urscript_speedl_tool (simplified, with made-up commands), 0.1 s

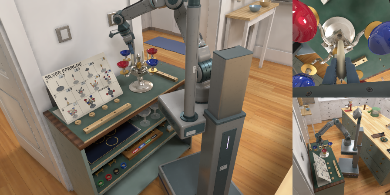R -131 563 1383, 21 98 6, -27 0 96, 16. Base. Camera 839, -4 55 83, 100 7 0

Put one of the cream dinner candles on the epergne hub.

speedl(in_tool([0.022, -0.009, 0.088, 0.00, 0.00, 0.00]), a=5)
rq_move(255)
set_base([0.000, 0.000, 0.00])
